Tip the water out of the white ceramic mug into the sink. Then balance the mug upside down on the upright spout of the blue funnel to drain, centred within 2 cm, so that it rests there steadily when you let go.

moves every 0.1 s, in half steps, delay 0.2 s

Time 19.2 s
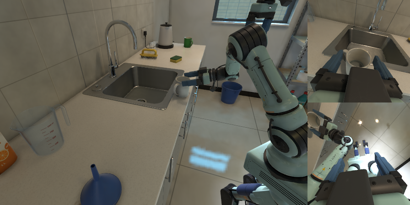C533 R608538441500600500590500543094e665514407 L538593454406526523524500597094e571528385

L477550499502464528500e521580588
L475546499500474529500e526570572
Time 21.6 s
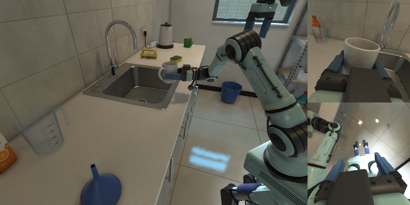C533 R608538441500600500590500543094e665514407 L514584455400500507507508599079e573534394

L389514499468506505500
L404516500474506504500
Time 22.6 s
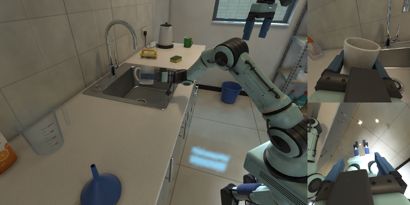C533 R608538441500600500590500543094e665514407 L483587455401500514513538592079e564540393

L500498500442500508500
L502498500431500511500
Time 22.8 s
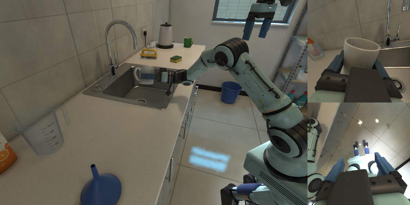C533 R608538441500600500590500543094e665514407 L483587455401500514513542590079e564540393

L502498500424500510500
L502498500423498511500
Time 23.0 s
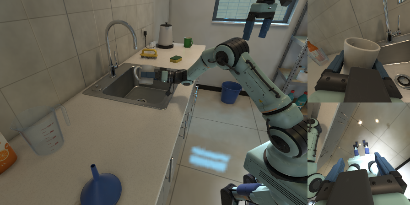C533 R608538441500600500590500543094e665514407 L483587455401500514511557581079e565539394

L500498502424498510500
L500498500428500509500
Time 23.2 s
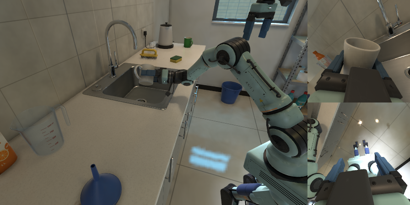C533 R608538441500600500590500543094e665514407 L483587455401500514509574566079e566539394

L500498500430500509500
L500500500430500509500
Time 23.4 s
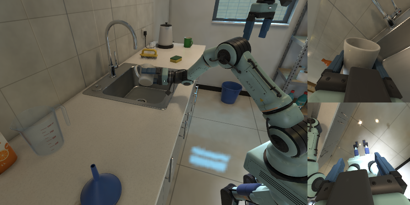C533 R608538441500600500590500543094e665514407 L483587455401500513506587548079e567539395

L500500500426500510500
L502498502424500510500
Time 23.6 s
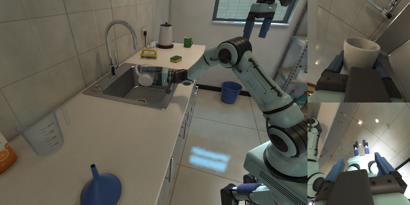C533 R608538441500600500590500543094e665514407 L483587455401500513504595529079e568539396

L502498500421500511500
L502498500417500512500
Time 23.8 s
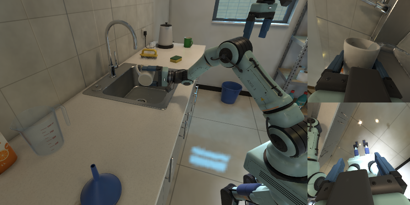C533 R608538441500600500590500543094e665514407 L483587455401500514501600508079e569539396

L500500500411500513500
L500498498405500514500
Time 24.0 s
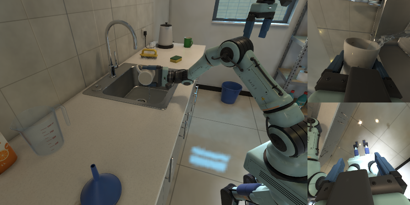C533 R608538441500600500590500543094e665514407 L483587455401500513498599485079e570539397

L500498500401500513500
L500498498397500514500
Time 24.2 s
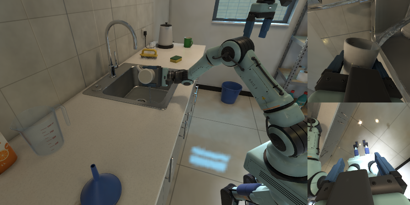C533 R608538441500600500590500543094e665514407 L483587455401500514495591460079e571539398

L500500500399500514500
L500498500404500513500
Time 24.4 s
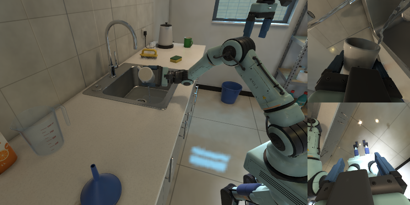C533 R608538441500600500590500543094e665514407 L483587455401500514491575435079e572539399

L502498502419500512500
L500498500435500510500
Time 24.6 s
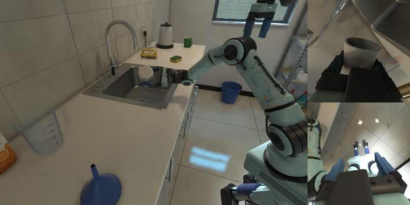C533 R608538441500600500590500543094e665514407 L483587455401500514488552416079e574539400

L500498500459500507500
hold
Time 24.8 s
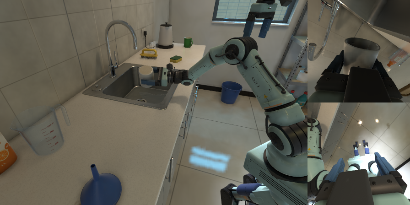C533 R608538441500600500590500543094e665514407 L483587455401500514487530406079e575539400

hold
hold
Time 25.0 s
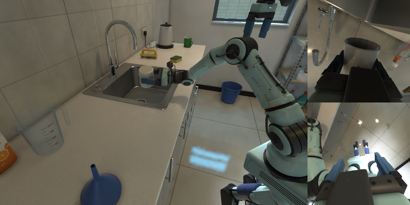C533 R608538441500600500590500543094e665514407 L483587455401500514487518403079e576539401

hold
L499492488496494501500
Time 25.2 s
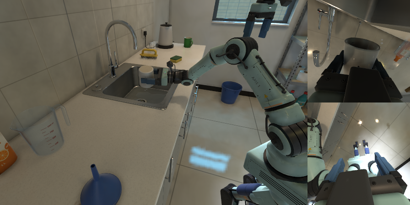C533 R608538441500600500590500543094e665514407 L483587455401500514487517402079e576539401

L496482472490488500500
L489468439482480502500
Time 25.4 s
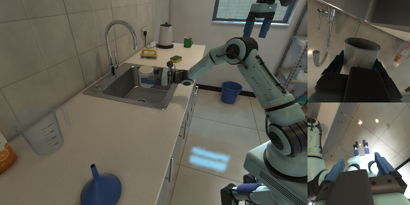C533 R608538441500600500590500543094e665514407 L483587455401500514487517402079e576539401

L483460412476476501500
L477456384478472501500
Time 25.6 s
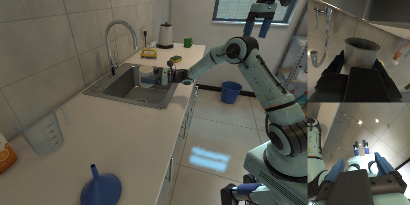C533 R608538441500600500590500543094e665514407 L483586452400500510490514401079e576538401

L474460373482472500500
L473462367490474500500
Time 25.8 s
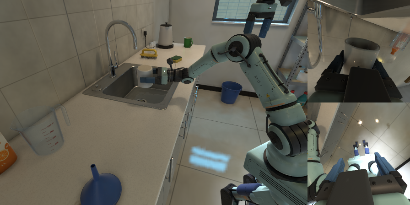C533 R608538441500600500590500543094e665514407 L481582445400500503497506400079e576536398

L475466366494476499500
L475470364498478500500
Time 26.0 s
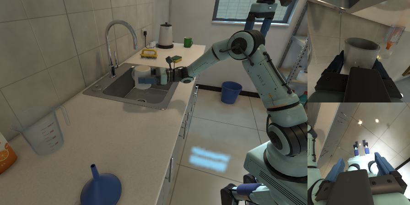C533 R608538441500600500590500543094e665514407 L479579434400500494506501400079e576532394

L475472364500478500500
L475476364500478500500
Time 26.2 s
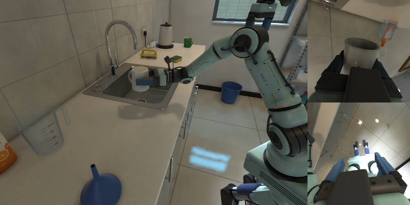C533 R608538441500600500590500543094e665514407 L477576422401500488512500401079e575529389

L474476362500478500500
L475478364500480500500
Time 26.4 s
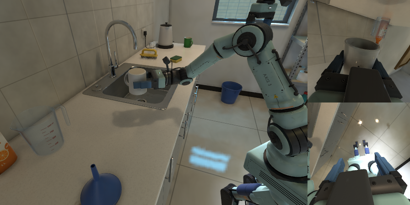C533 R608538441500600500590500543094e665514407 L475574411402500482518500402079e573525384

L472480363500480500500
L474482362500480500500
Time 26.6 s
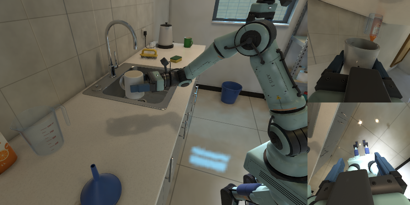C533 R608538441500600500590500543094e665514407 L472572399403500475525500403079e572523378

L475482364500480500500
L475484364500480502500
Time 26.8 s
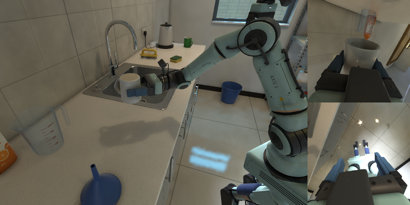C533 R608538441500600500590500543094e665514407 L470570388405500470530500405079e571521372

L475484364500480502500
L474486362500480500500
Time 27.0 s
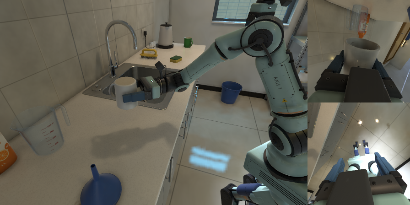C533 R608538441500600500590500543094e665514407 L468569376407500465535500407079e570520367

L476486362500480500500
L476490362500480500500
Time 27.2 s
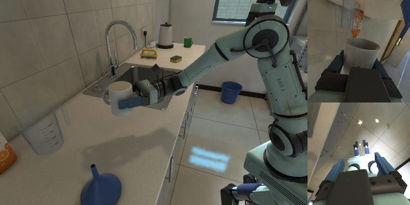C533 R608538441500600500590500543094e665514407 L465568365409500459541500409079e569519363

L477492364500480500500
L477494364500478500500
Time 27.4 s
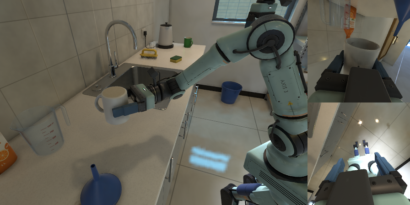C533 R608538441500600500590500543094e665514407 L463567353411500454546500411079e568518358

L479496363500476500500
L479500367500474502500
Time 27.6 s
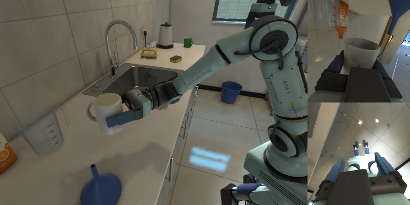C533 R608538441500600500590500543094e665514407 L461566341414500449551500414079e567518356

L482504377500474500500
L485508401500480500500
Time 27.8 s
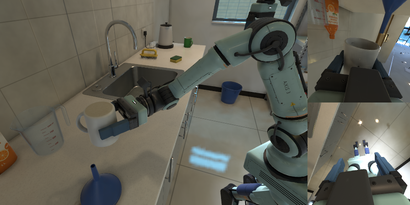C533 R608538441500600500590500543094e665514407 L459566330418500443557500418079e566519356

L489508429
L493506460
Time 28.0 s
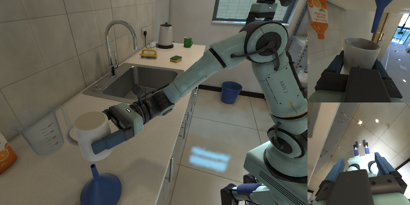C533 R608538441500600500590500543094e665514407 L457567319423500437563500423079e563521358

hold
hold
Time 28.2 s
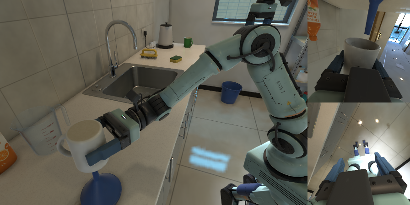C533 R608538441500600500590500543094e665514407 L456568313425500434566500425079e561523359

hold
L500514500
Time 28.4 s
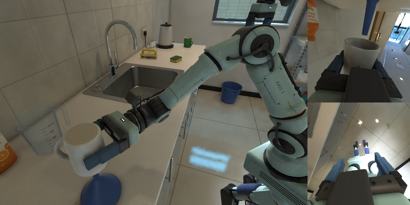C533 R608537441500600500590500543094e665514407 L456568312425500434566500425079e560523359

L500534500
L500562500
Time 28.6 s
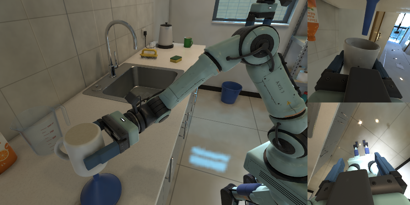C533 R608538441500600500590500543094e665514407 L456568312425500434566500425079e560523359

L500582500
L500594500
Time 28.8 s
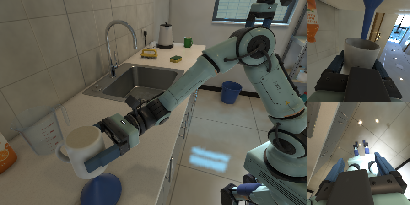C533 R608538441500600500590500543094e665514407 L456571312425500434566500425079e559525361

L502592500
L502578500
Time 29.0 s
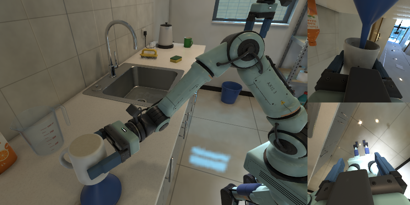C533 R608538441500600500590500543094e665514407 L456578312425500434566500425079e556528364

L502560500
L502540500
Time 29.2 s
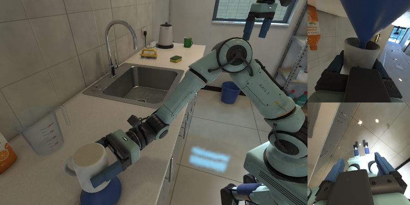C533 R608538441500600500590500543094e665514407 L456586312425500434566500425079e552533368

L500526500
L500514500
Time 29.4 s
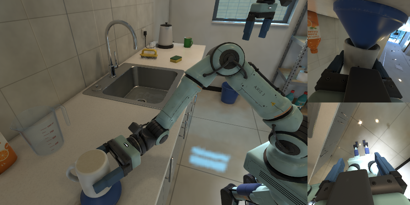C533 R608538441500600500590500543094e665514407 L456591312425500434566500425079e549537370

hold
hold
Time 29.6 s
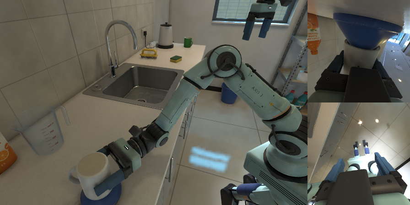C533 R608537441500600500590500543094e665514407 L456593312425500434566500425079e548539371

hold
hold
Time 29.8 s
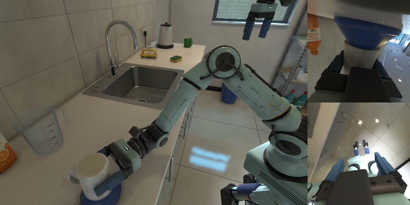C533 R608537441500600500590500543094e665514407 L456594312425500434566500425079e548540371

hold
hold
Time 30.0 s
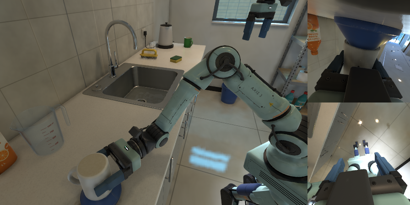C533 R608538441500600500590500543094e665514407 L456594312425500434566500425079e548540371

hold
L500502500500500500515
